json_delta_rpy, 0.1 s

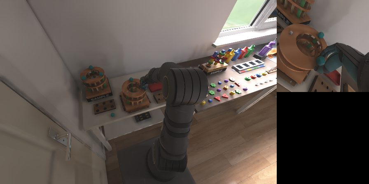R 498 -85 166, -1 0 -100, 100 1 -1, 39, tips 12 13 104, 19 65 105, 5 65 105. Base. Camera 12 132 743, 61 -22 -76, -34 -94 0

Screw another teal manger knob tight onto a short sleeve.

{"arm": {"position": {"x": 0.3, "y": 0.1, "z": 0.4}, "rotation": {"roll": 0.0, "pitch": -0.2, "yaw": 11.5}}}
